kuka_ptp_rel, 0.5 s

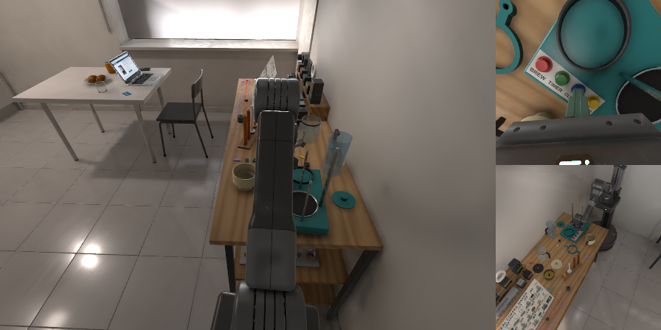R joints -4 64 61 0 55 48, 692 -21 74, 0 0 -100, -69 -73 0, 0. Torso joints 529. Base. Camera -87 13 780, 76 12 -64, 15 -99 0

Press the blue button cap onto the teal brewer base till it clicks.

PTP_REL {A1 0.00, A2 -5.55, A3 1.13, A4 0.04, A5 4.28, A6 -1.52}
